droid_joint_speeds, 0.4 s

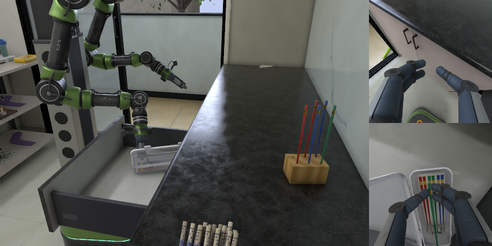R joints -17 -28 110 -40 -86 -86, 276 -236 71, -4 -1 -100, -28 96 0, 2, tips 0 -10 145, 12 9 146, -12 10 146. L joints -4 -36 131 26 -39 88, 419 218 248, 69 32 -64, 42 -91 0, 20, tips 0 20 145, 12 -18 147, -12 -18 147. Torso joints 603. Base. Camera 557 -1309 727, -8 91 -42, 100 8 -1

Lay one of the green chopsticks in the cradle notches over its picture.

[0.00, 0.03, -0.05, 0.00, -0.02, -0.01, 1.00, 0.000, 0.000, 0.000, 0.000, 0.000, 0.000, 0.000, 0.000, 0.000, 0.00, 0.00, 0.00, 0.00, 0.00, 0.00, 0.84, 0.000, 0.000, 0.000, 0.000, 0.000, 0.000, 0.000, 0.000, 0.000, 0.000, 0.000, 0.000, 0.000]
